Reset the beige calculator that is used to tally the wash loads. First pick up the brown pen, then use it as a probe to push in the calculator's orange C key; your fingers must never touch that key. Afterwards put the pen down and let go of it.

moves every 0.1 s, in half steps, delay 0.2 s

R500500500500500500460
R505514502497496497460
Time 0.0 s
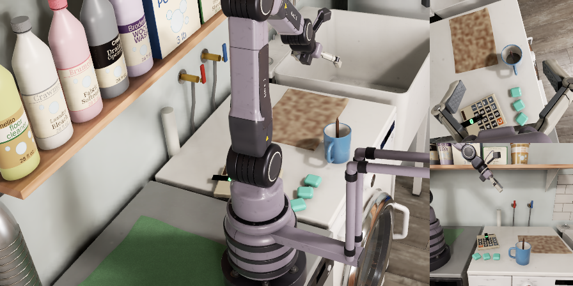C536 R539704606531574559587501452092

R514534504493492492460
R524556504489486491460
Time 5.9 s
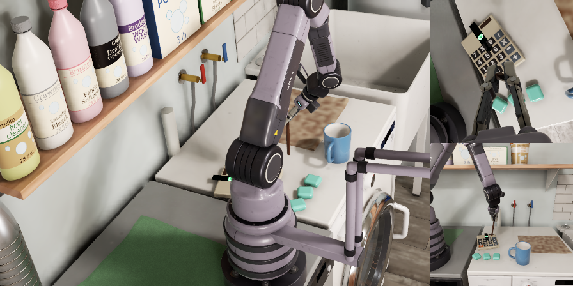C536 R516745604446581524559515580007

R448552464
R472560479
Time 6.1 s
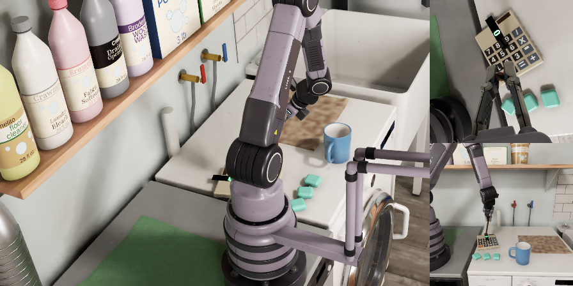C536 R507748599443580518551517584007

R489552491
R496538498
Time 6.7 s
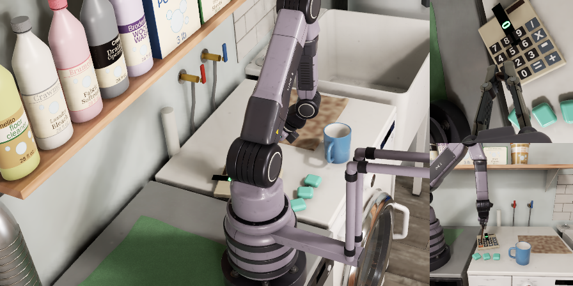C536 R502761595443580517550518585007

R500512500
R501524498
R501526498
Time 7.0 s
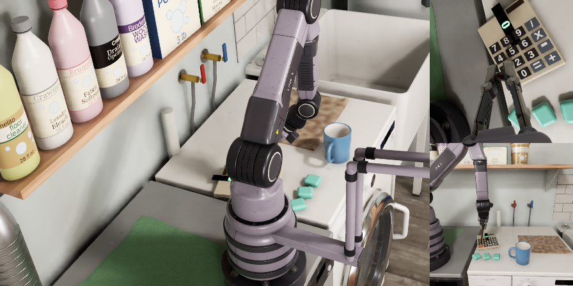C536 R502761595443580517550518585007

R501524498
R500520500
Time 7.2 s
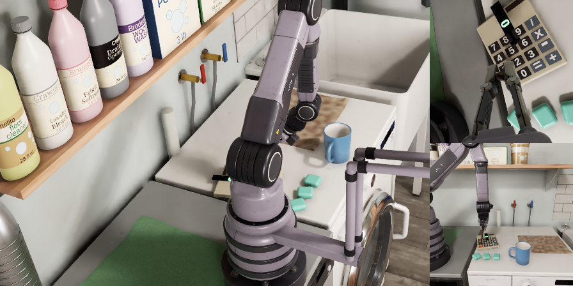C536 R502764594443580517550518585007

R500514500
R500508500
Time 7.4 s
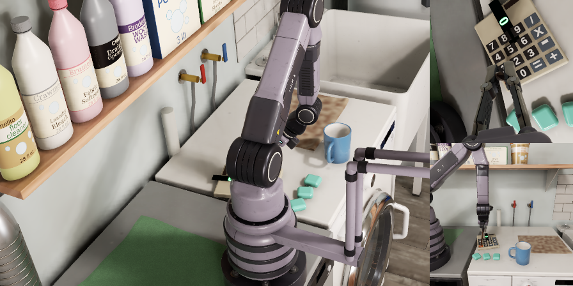C536 R502766594443580517550518585007

hold
hold
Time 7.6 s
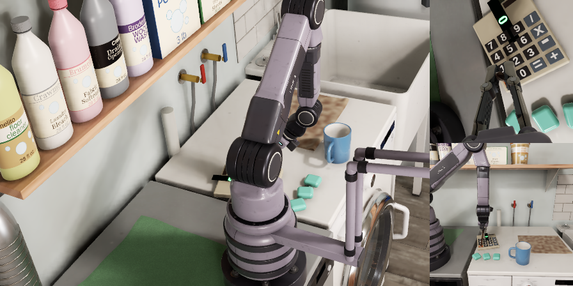C536 R502767594443580517550518585007

R500484500
R500458500
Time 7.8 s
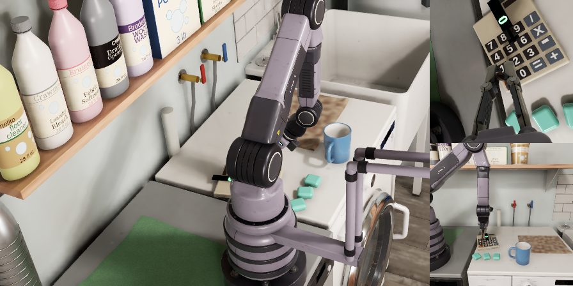C536 R502767594442580517550518585007

R505428502501504498500
R514412508503512499500
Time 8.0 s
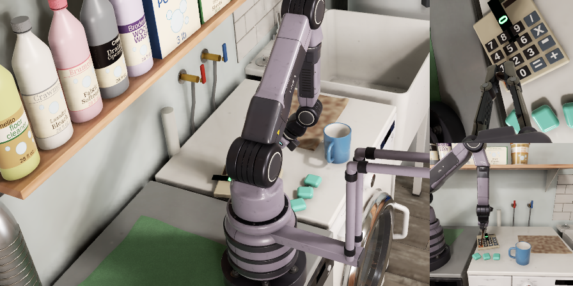C536 R502766594443580517550518585007

R537420521503522497500
R559440535505528498500
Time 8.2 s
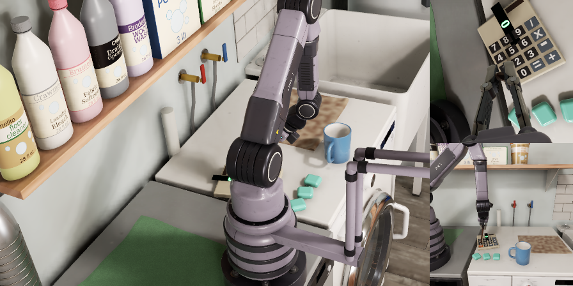C536 R502759595444581518551517584007

R570462545506532496500
R572480545506534496500
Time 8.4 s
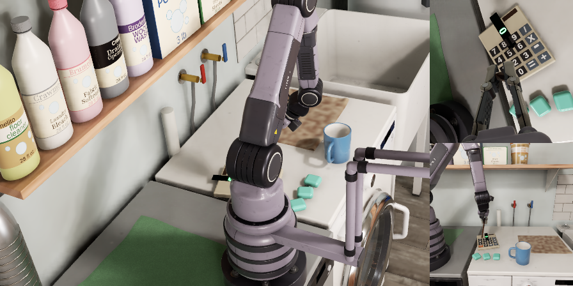C536 R506750597446581523557515581007

R569488542506536496500
R567488541506536496500
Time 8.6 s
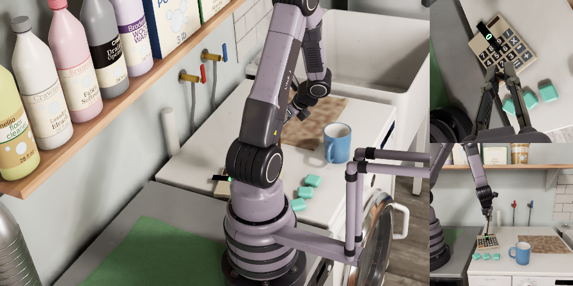C536 R513746601450581531566513574007

R563488540507534494500
R562490539507534494500
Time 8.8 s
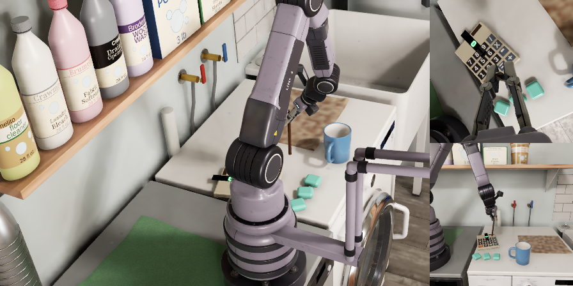C536 R520744606455581539576511565007

R563488540508536497500
R564488542508536497500
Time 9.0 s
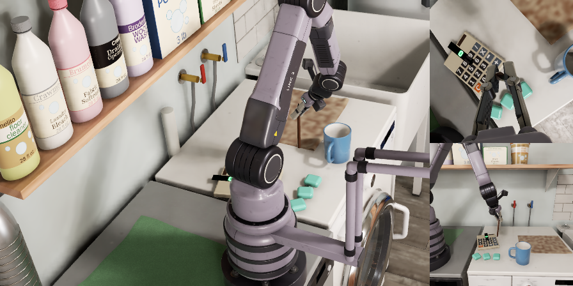C536 R527743610462580546583508555007

R566488543506534496500
R571490547507534494500
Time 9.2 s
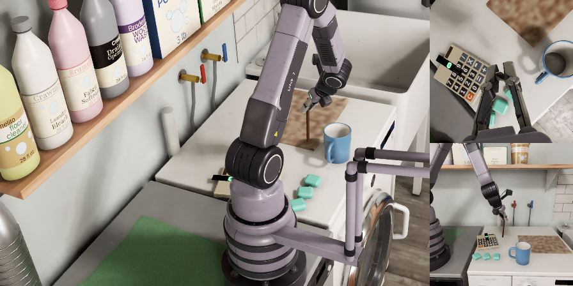C536 R534742615470579553590506543007

R573506548507534494500
R569530546506530496500
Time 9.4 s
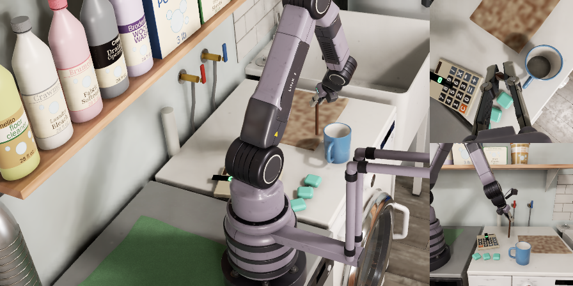C536 R541741620478578558595504532007

R547562532503520497500
R521584516501510498500
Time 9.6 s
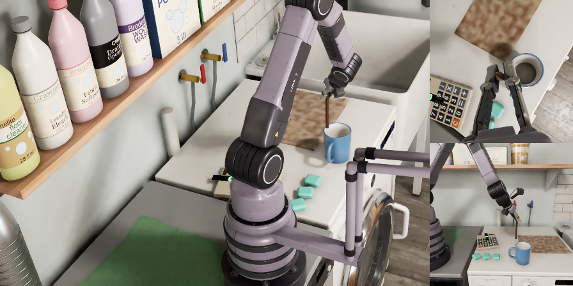C536 R549741625486577562598501520007

R505588504
R500578500
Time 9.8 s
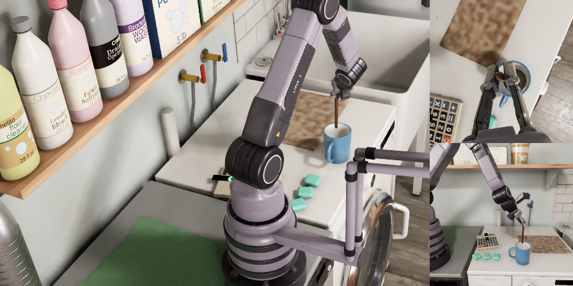C536 R554747629492576564599500512007

R498566499
R500554500
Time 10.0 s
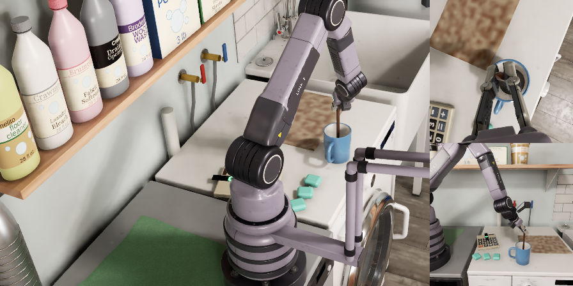C536 R555756630493576564599500510007

R500540500
R501528498
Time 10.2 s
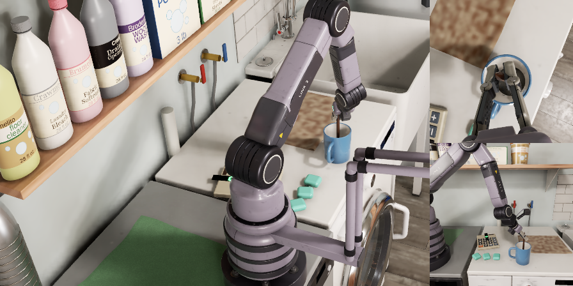C536 R555764629493576564599500510007

R500514500
hold
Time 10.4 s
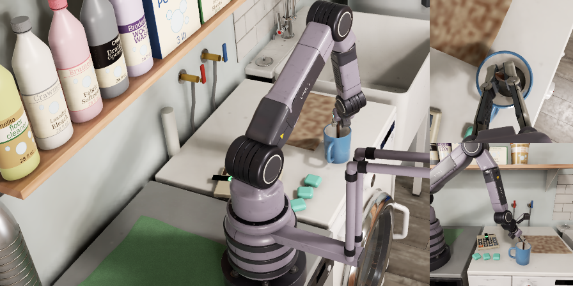C536 R555768629493576564599500510007

hold
hold
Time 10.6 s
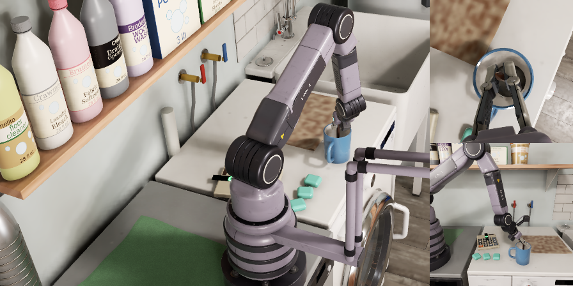C536 R555770629493576564599500510007

R500498500500500500517
hold
hold
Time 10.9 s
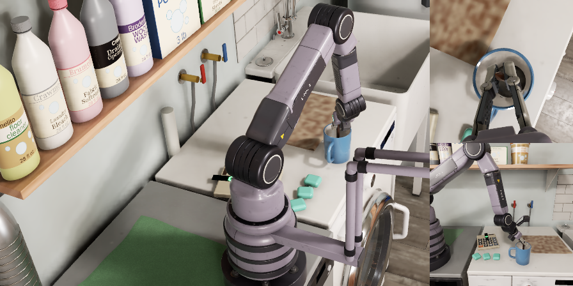C536 R555770629493576564599500510007

hold
hold
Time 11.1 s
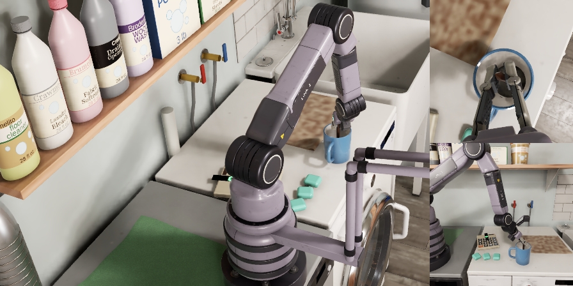C536 R555770629493576564599500510011

hold
R499492493500500500522
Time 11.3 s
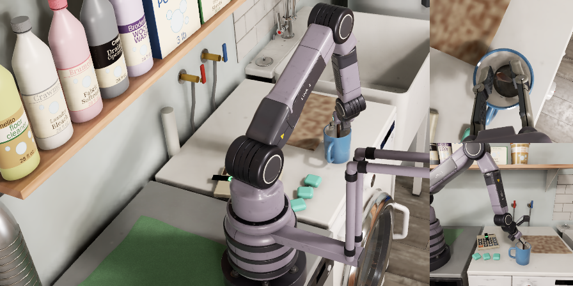C536 R555770629493576564599500510024

R500478480
R503460469
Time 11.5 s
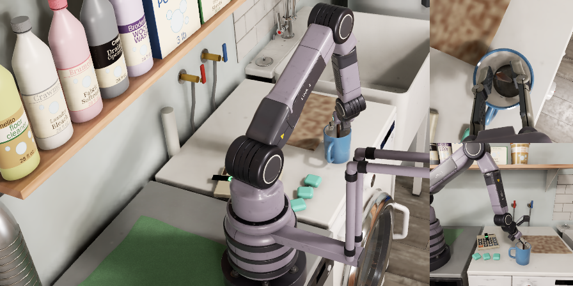C536 R555770629493576564599500510024

R504440458
R505428450
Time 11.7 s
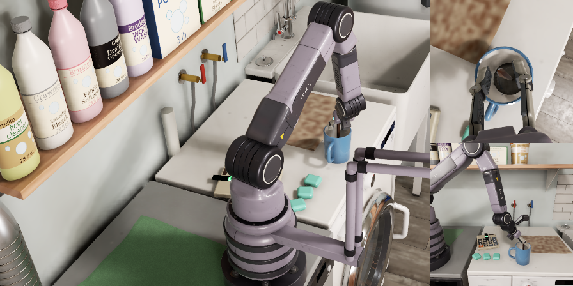C536 R555768627493576564599500510032

R505424450
R505430456
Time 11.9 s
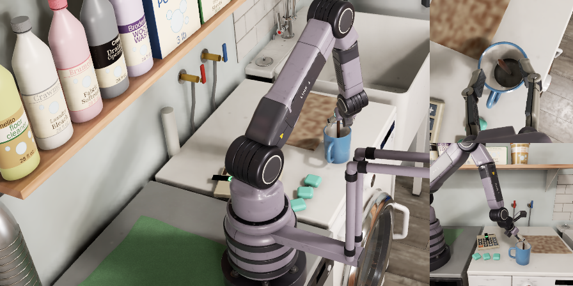C536 R555762623494576564599500510046

R503444464
R501464478
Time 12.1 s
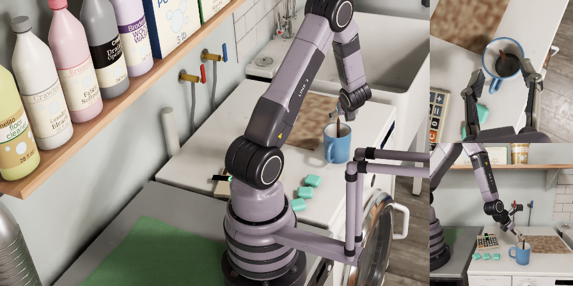C536 R556754618494576564599500510046

R500484491
R499496497
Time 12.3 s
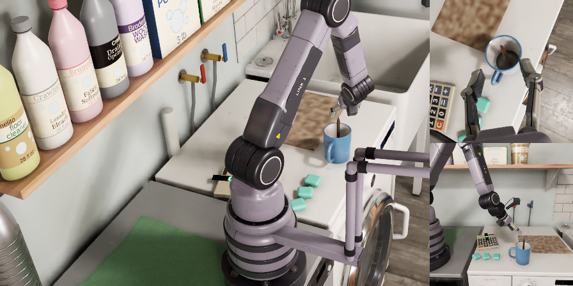C536 R556747614494576564599500510046

hold
hold
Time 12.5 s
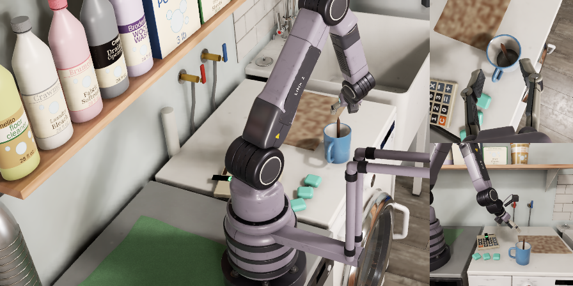C536 R557745612494576564599500510046

hold
hold
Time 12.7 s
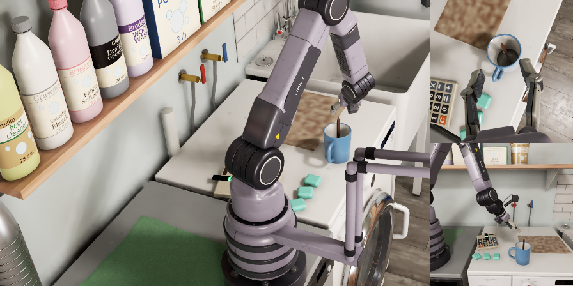C536 R556745612494576564599500510046

hold
hold
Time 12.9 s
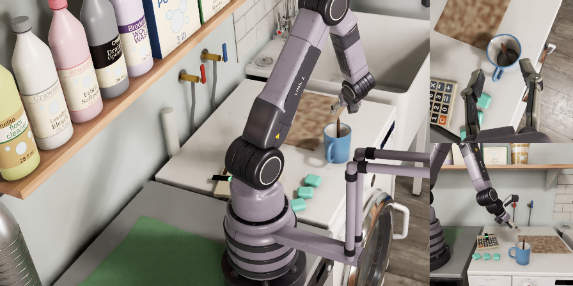C536 R556745612493576564599500510046

hold
hold
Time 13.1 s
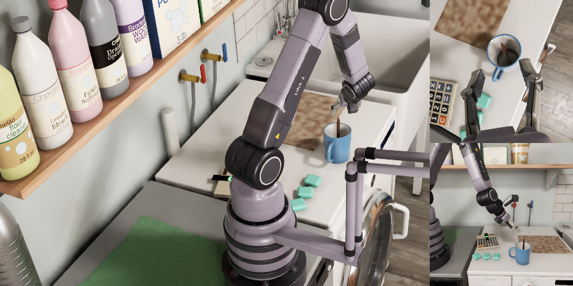C536 R556745612493576564599500510046

hold
hold
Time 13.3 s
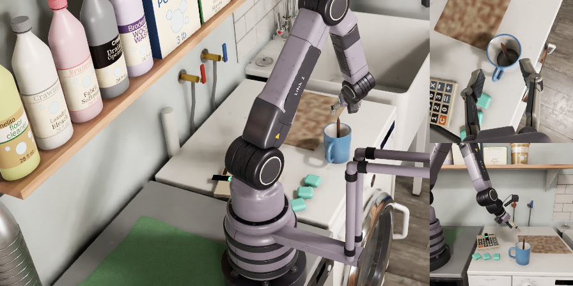C536 R556745612493576564599500510046

done
